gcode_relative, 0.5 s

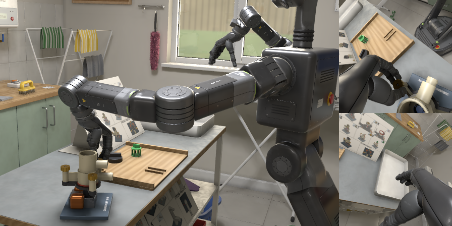R 393 -190 369, 0 0 -100, 100 0 0, 96, tips 15 -12 123, 21 106 124, 4 106 125, -13 107 122, -28 104 102. L 378 533 128, -7 19 -98, -10 98 20, 16, tips 23 -30 124, 23 -62 125, 6 -60 124, -10 -43 56, -22 -42 51. Base. Camera -452 1282 539, 59 -77 -23, -79 -61 4

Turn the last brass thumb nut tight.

T1 G91 G1 X-1.2 Y0.2 Z0.4
T2 G91 G1 X-0.5 Y1.0 Z0.0 A0.2 B-9.0 C42.6 S21.3
T2 M100 (thumb) -1.3 5.9 1.5
T2 M100 (index) 0.7 -4.3 0.7
T2 M100 (middle) -0.2 -6.1 1.1
T2 M100 (ring) 0.5 1.0 4.3
T2 M100 (little) 0.0 0.2 3.4
